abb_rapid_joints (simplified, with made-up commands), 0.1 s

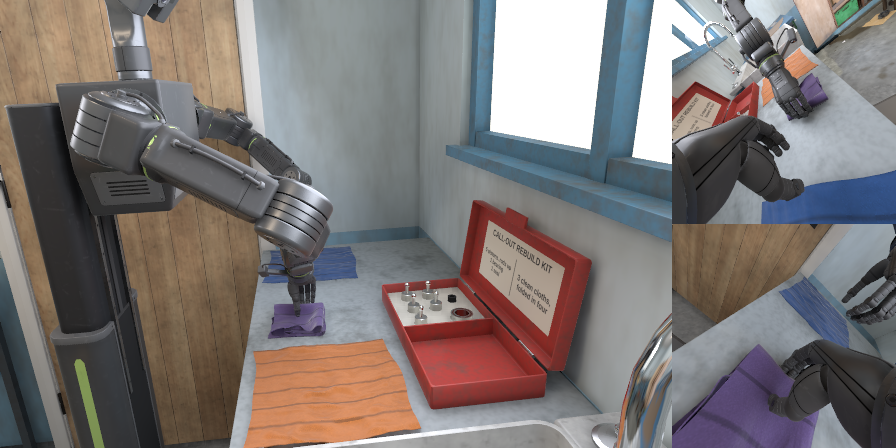R joints 65 20 -116 102 49 -33 13, 324 53 14, -1 -9 -100, 3 100 -9, 29, tips 13 23 103, 17 63 105, 3 65 105, -10 67 102, -23 68 92. L joints 64 76 -101 119 94 -31 -46, 355 230 101, 0 0 -100, -26 97 0, 40, tips 12 -13 104, 18 -65 105, 3 -65 105, -11 -66 102, -23 -68 92. Torso joints 815. Base. Camera 348 -926 514, 8 96 -28, 99 -9 -5
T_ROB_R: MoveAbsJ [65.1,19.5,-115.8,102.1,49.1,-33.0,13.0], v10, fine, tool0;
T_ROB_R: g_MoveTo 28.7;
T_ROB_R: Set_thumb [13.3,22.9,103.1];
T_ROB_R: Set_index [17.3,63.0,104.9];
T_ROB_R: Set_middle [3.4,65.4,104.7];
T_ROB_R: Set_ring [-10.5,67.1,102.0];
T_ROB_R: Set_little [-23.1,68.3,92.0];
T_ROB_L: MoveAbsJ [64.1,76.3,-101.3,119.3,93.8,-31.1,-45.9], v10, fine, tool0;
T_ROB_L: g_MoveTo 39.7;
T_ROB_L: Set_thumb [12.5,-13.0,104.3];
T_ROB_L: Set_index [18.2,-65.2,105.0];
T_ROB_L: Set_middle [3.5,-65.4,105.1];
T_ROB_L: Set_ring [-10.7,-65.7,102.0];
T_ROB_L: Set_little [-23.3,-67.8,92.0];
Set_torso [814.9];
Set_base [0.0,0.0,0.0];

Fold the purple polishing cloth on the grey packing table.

T_ROB_R: MoveAbsJ [65.0,20.0,-115.9,102.5,48.9,-33.0,12.9], v20, fine, tool0;
T_ROB_R: g_MoveTo 0.0;
T_ROB_R: Set_thumb [15.4,46.3,94.5];
T_ROB_R: Set_index [16.9,47.1,101.4];
T_ROB_R: Set_middle [3.4,53.9,102.7];
T_ROB_R: Set_ring [-10.5,58.4,102.0];
T_ROB_R: Set_little [-23.1,59.6,92.0];
T_ROB_L: g_MoveTo 40.0;
T_ROB_L: Set_thumb [12.6,-13.4,104.3];
T_ROB_L: Set_index [18.1,-65.3,104.9];
T_ROB_L: Set_middle [3.5,-65.5,105.0];
T_ROB_L: Set_ring [-10.7,-65.6,102.0];
T_ROB_L: Set_little [-23.3,-68.0,92.0];
Set_base [0.1,-0.1,0.0];
